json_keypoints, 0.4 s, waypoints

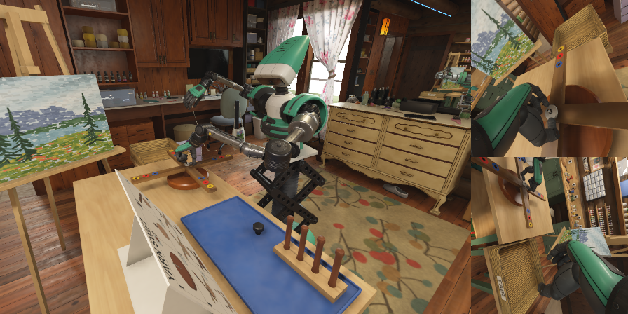R 439 -391 279, 37 -34 -87, 69 72 1, 53, tips 15 13 124, 21 80 126, 4 81 125, -12 81 122, -27 83 109. L 561 26 83, 6 -1 -100, -68 73 -5, 15, tips 17 -26 107, 17 -67 108, 6 -44 68, -10 -42 60, -22 -40 55. Base. Camera 707 1015 536, -34 -86 -39, -93 37 1
{"right": {"points": [394.6, -349.7, 382.5, 413.4, -417.1, 278.4, 463.7, -364.6, 278.9], "thumb": [15.0, 12.8, 124.4], "index": [20.8, 80.2, 125.6], "middle": [3.8, 80.8, 125.4], "ring": [-12.5, 80.6, 121.9], "little": [-27.3, 83.1, 109.3]}, "left": {"points": [553.7, 27.5, 202.9, 549.5, 39.2, 82.3, 573.1, 13.6, 84.1], "thumb": [17.2, -25.5, 106.7], "index": [17.2, -66.8, 107.9], "middle": [6.3, -43.9, 67.8], "ring": [-9.8, -41.5, 60.2], "little": [-21.8, -40.3, 54.6]}, "base": [0.0, 0.0, 0.000]}

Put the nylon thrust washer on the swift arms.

{"right": {"points": [394.5, -349.5, 382.5, 413.2, -417.0, 278.5, 463.7, -364.4, 279.0], "thumb": [15.1, 12.3, 123.6], "middle": [3.8, 81.0, 125.2], "ring": [-12.5, 80.8, 121.9], "little": [-27.2, 82.5, 109.3]}, "left": {"points": [553.9, 27.2, 197.2, 551.1, 37.3, 76.6, 572.1, 14.6, 78.2], "thumb": [17.1, -27.9, 105.5], "index": [17.8, -63.5, 106.6], "middle": [6.3, -43.9, 67.9], "ring": [-9.8, -41.6, 60.3], "little": [-21.6, -40.3, 54.6]}, "base": [0.0, -0.1, 0.000]}
